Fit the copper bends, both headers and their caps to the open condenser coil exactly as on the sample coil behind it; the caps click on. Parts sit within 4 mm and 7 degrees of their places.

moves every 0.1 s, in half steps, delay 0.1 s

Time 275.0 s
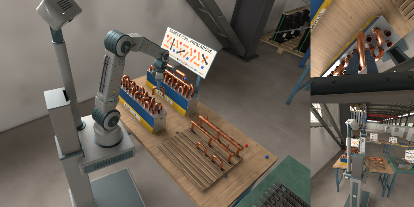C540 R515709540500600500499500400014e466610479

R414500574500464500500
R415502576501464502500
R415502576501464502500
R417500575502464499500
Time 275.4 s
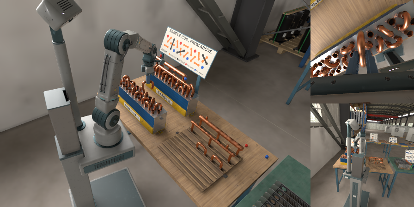C540 R497709555500600499524500403014e464610484

R414500574502464499500
R415500576501464502500
R415502576501466502500
R417504575500470500500
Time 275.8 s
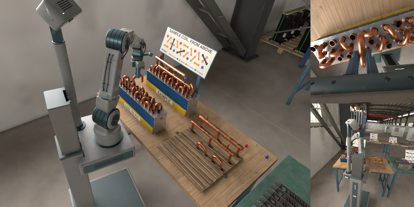C540 R480709571500600500548500412014e464612492

R420506572500476500500
R431518562500482500500
R453538542
R475550522
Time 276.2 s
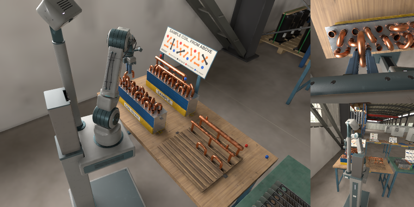C540 R464712584500600499561499421014e463617503

R491544508
R498528501
R499512498
hold
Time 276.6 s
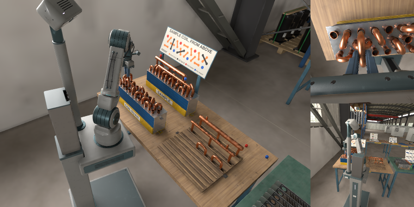C540 R462720586500600500561500421014e463620508

hold
R503506501500498500500
R503514501
R500522500
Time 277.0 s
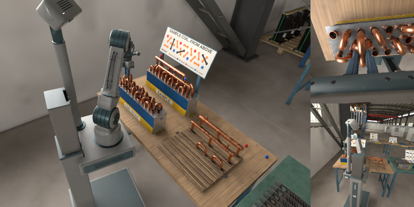C540 R462721586500600500562500421014e463620509

R500524500
R500520500
R500516500
hold
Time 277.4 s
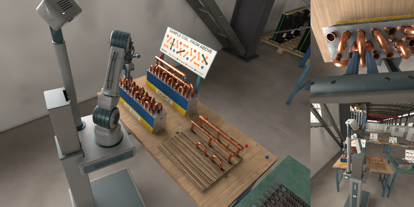C540 R462725586500600499562500422014e464622511

hold
hold
R501500502500500500500
hold
hold
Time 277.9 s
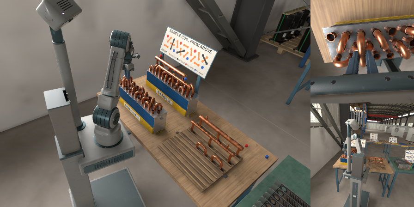C540 R462725586500600500562500421014e464622511

hold
R500500500500500500500
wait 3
R500500500500500500520
hold
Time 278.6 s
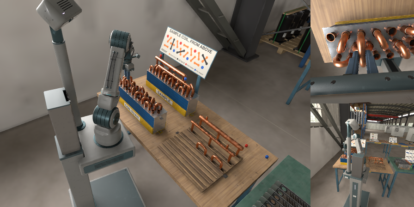C540 R462725586500600499562499421020e464622511

hold
hold
R500496500
R502484499
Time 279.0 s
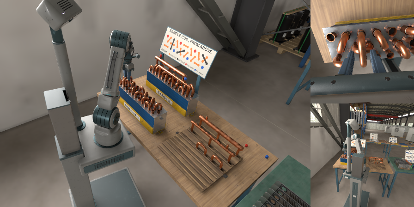C540 R462725586500600499562499421034e464622511

R503468497503500501500
R513446486503502501500
R527436473500504500500
R553456451500510500500
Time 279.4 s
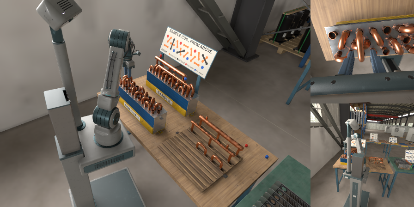C540 R464718585500600500561500421034e463619507

R573486431498518501500
R586506417498526501500
R586510417500530500500
R586512417500532500500
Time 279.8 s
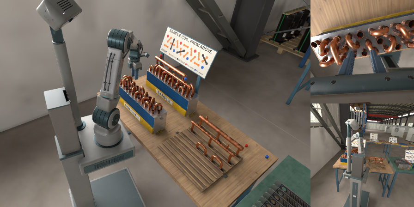C540 R479715571500600500550500413034e464614496

R586510417500534500500
R588510416500534500500
R587510419500534500500
R587510419498534501500
